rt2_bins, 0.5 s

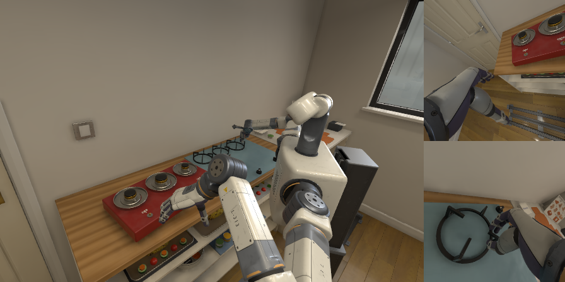R 313 -810 59, 2 -11 -99, 18 -98 11, 23, tips 15 27 125, 24 64 125, 6 64 125, -10 40 66, -21 39 59. L 400 301 291, 0 0 -100, -100 0 0, 96, tips 15 12 123, 21 -106 124, 4 -106 125, -13 -107 122, -28 -104 102. Base. Camera 255 729 754, 18 -89 -42, -97 -22 6

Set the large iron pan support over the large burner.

0 128 128 128 128 128 128 241 128 134 128 128 122 128 128 122 128 128 128 128 128 128 128 128 128 128 128 128 128 0 128 128 128 128 128 128 128 128 128 128 128 128 128 128 128 128 128 128
